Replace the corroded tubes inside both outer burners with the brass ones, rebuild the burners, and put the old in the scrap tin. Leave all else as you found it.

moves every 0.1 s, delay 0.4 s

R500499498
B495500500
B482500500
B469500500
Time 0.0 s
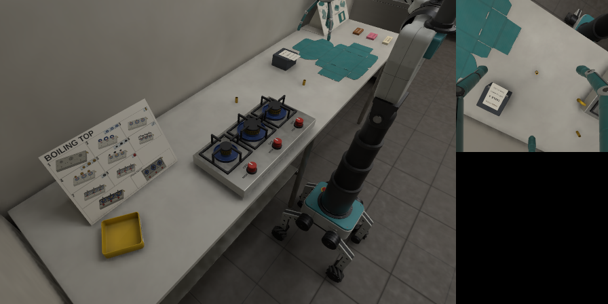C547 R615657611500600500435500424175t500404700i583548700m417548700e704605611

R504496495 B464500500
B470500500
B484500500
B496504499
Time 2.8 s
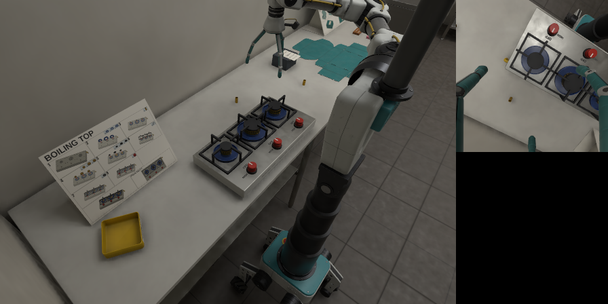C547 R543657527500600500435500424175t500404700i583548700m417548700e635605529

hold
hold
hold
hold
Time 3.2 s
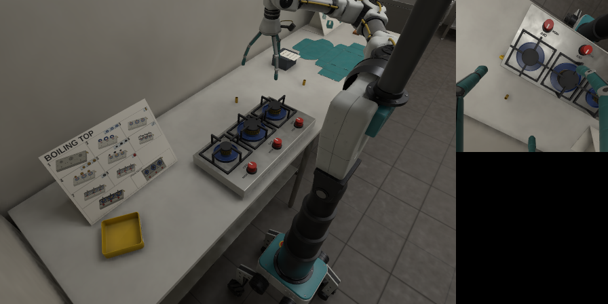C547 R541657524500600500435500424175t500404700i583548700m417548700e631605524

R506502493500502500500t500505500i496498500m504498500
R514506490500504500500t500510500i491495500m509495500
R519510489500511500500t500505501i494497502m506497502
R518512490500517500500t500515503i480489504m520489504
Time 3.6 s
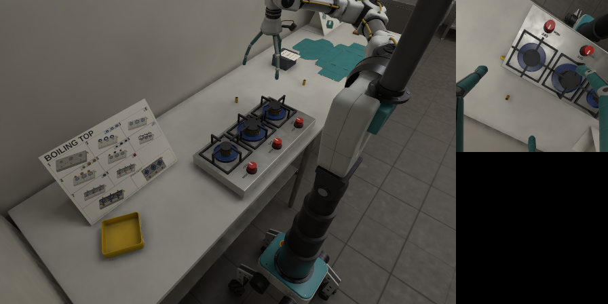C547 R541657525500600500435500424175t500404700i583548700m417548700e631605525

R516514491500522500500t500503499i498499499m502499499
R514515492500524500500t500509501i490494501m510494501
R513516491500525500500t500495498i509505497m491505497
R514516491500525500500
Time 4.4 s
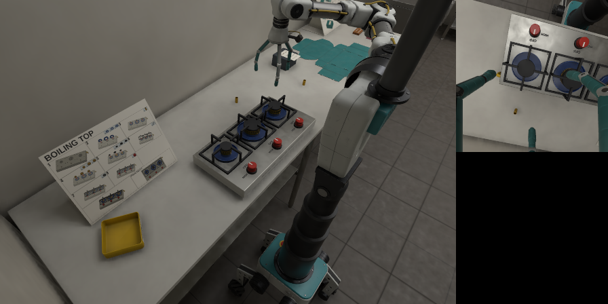C547 R549664521500600500416500446144t500420701i567539702m433539702e639606522

R511517493500525500500
R510518493500525500500
R509519493500525500500
R509519494500525500500
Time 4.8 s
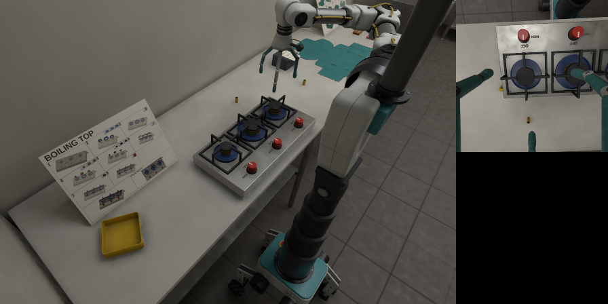C547 R553669519500600500404500471158t500415700i574543700m426543700e644608521

R509519494500525500500
R507519495500525500500
R507520495500526500500
R506520496501526500500
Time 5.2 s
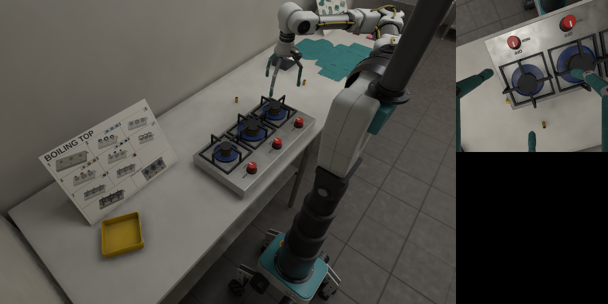C547 R556675517500600500400500499158t500415700i574543700m426543700e648609520

R505521496500526500500
R504521496500525500500
R503521496500525500500e504500498
R503521497501524500500e504500498
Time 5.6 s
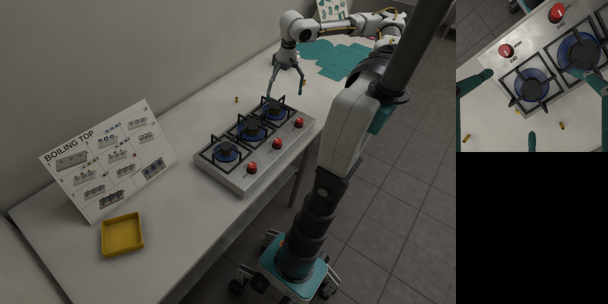C547 R559683516500600500405500530158t500415700i574543700m426543700e650610518

R502524497501518500500e504504498
R502526498500511500500e504506498
R501521498500505500500
hold
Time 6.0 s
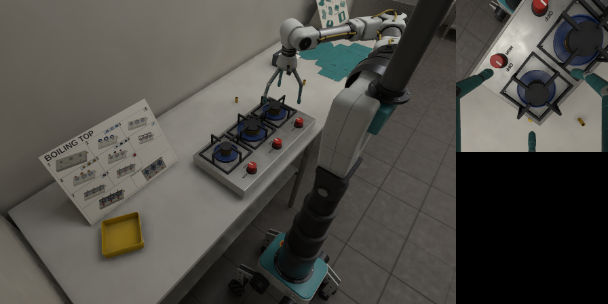C547 R560690515500600500417500555158t500415700i574543700m426543700e651612518

hold
hold
hold
hold
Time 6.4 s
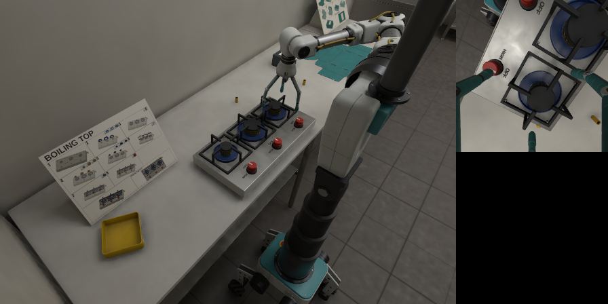C547 R561697515500600500424500566158t500415700i574543700m426543700e651613518

hold
R501498498
hold
hold
R500498498
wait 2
R501502502
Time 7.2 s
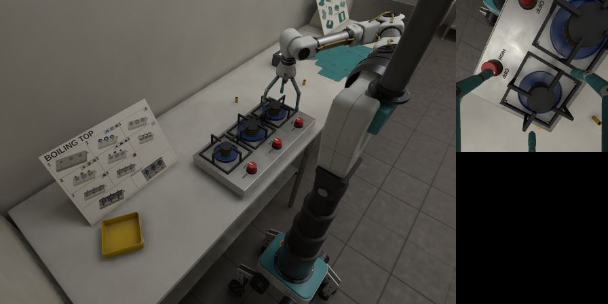C547 R561698515500600500425500566158t500415700i574543700m426543700e651613518

R502507507
R503513508
R504517507
R505518502
R506515497500500501500
R505510496
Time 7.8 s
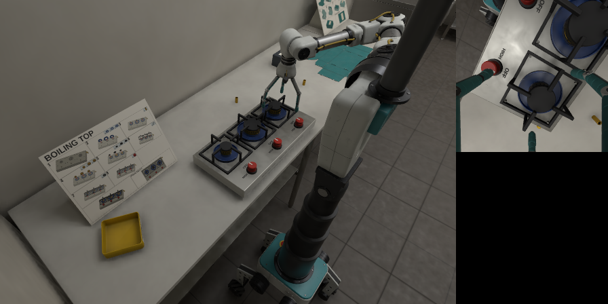C547 R561698515500600500424500566158t500415700i574543700m426543700e652613517

hold
hold
Rt500502500i498498500m502498500
Rt500505500i496497500m504497500
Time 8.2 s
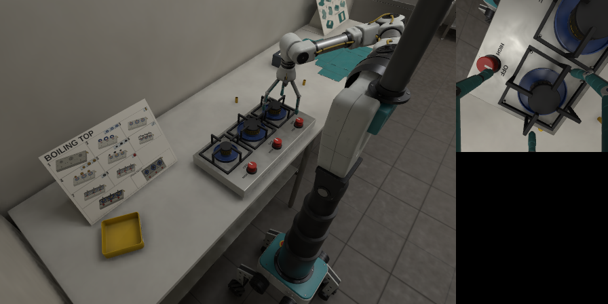C547 R562703517500600500425500566158t500415700i574543700m426543700e652615517

Ri496497500m504497500
Rt500504500i501500500m505497500
Rt500504500i502501500m505496500
Rt500504500m505496501
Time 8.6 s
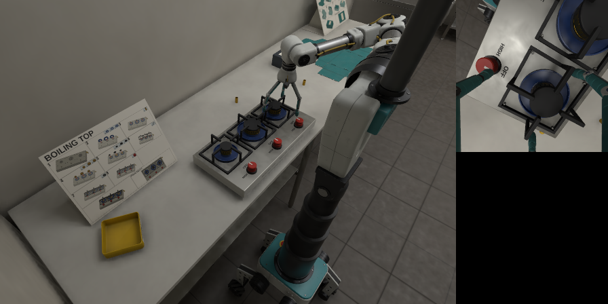C547 R563705517500600500424500566157t500416700i574543699m426543699e653615517

Rt500504500m505495501
Rt500504500m506495501
Rt500504500
Rt500504500
Rt500505500m505495501
Rt500505500
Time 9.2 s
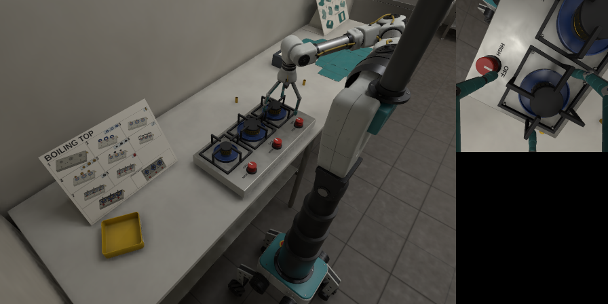C547 R563706517500600500424500565147t500424700i573542699m431541699e653615517

Rt500505500
Rt500505500
Rt500505500
Rt500505500m505495501
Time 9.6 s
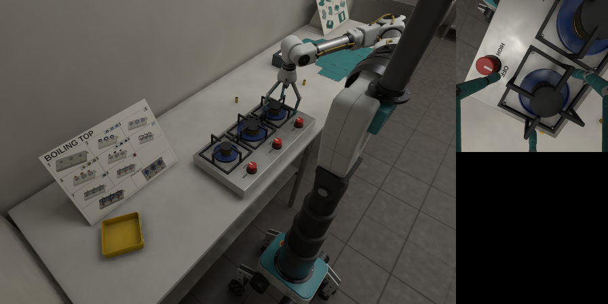C547 R563706517500600500424500565143t500430700i573542699m433541699e653615517

Rt500505500m501497501
Rt500505500
Rt500505500
Rt500505500m500498500
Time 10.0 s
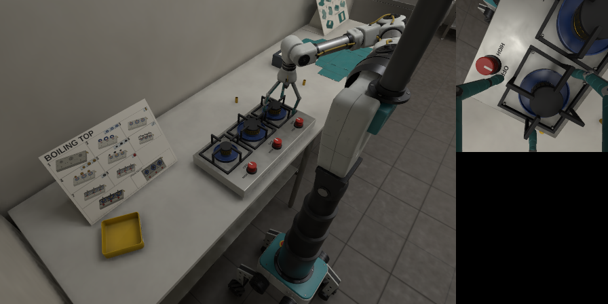C547 R563706517500600500424500565138t500436700i573542699m433541699e653615517

Rt500505500
Rt500505500
Rt500510499i486492503m514490502
Rt500521498i471483504m529481503
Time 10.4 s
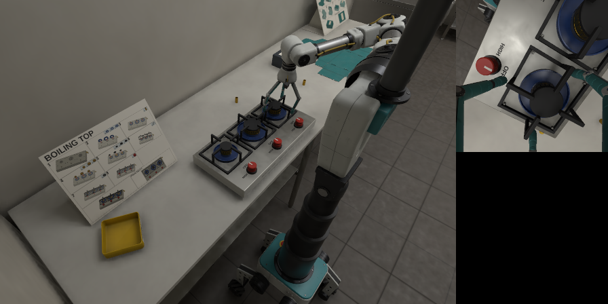C547 R563706517500600500424500565134t500443700i573542699m432541699e653615517

Rt500530495i460476502m541473500
Rt500531495i471477501m531474500
Rt500533495i472476498m530473497
hold
hold
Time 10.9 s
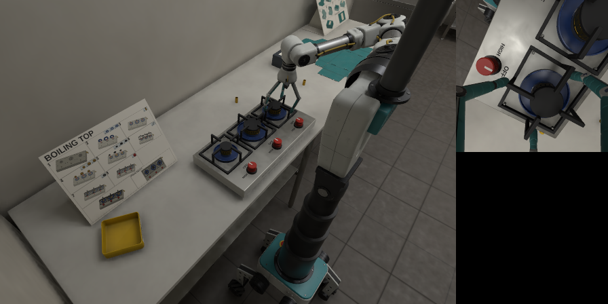C547 R563706517500600500424500565122t500447699i564541701m439541700e653615517

hold
hold
R500490497
R501480498
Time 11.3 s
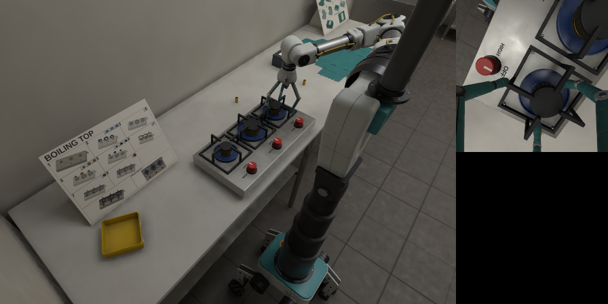C547 R563706517500600500425500566104t500447699i548539702m455540701e653615517

R503466500
R507454505
R516450517
R526451529
R537461541
